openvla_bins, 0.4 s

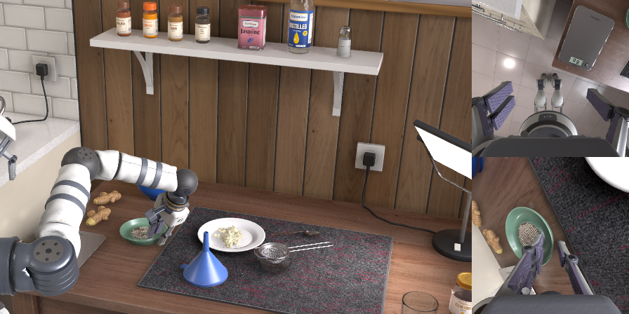R -214 215 1918, -36 66 66, 59 71 -38, 26. L -601 53 1660, -3 92 40, 100 0 7, 120. Camera 998, 3 -92 -40

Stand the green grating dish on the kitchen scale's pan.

127 131 130 128 128 128 0 128 128 128 128 128 128 255
